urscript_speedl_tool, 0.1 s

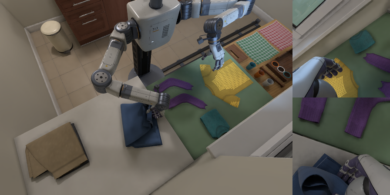R 52 870 245, -64 75 -15, 73 66 17, 33, tips 14 23 125, 21 71 125, 4 71 126, -13 71 122, -28 73 109. L 411 702 513, 0 100 0, -61 0 80, 83, tips 15 2 125, 21 -96 125, 4 -96 125, -13 -96 122, -28 -97 106. Base. Camera 914, 3 93 37, 100 -3 0

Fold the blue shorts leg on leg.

speedl(in_tool([0.001, 0.000, -0.037, -0.19, 0.02, -0.02]), a=5) # right
rq_move(140) # right
set_thumb([0.005, -0.016, 0.000]) # right
set_index([0.001, 0.019, 0.000]) # right
set_middle([0.000, 0.018, 0.000]) # right
set_ring([0.005, 0.017, 0.000]) # right
set_little([0.000, 0.019, 0.000]) # right
speedl(in_tool([0.000, 0.000, 0.000, 0.00, 0.00, 0.00]), a=5) # left
rq_move(35) # left
set_thumb([0.000, 0.000, 0.000]) # left
set_index([0.000, 0.000, 0.000]) # left
set_middle([0.000, 0.000, 0.000]) # left
set_ring([0.000, 0.000, 0.000]) # left
set_little([0.000, 0.000, 0.000]) # left
set_base([0.000, 0.000, 0.00])
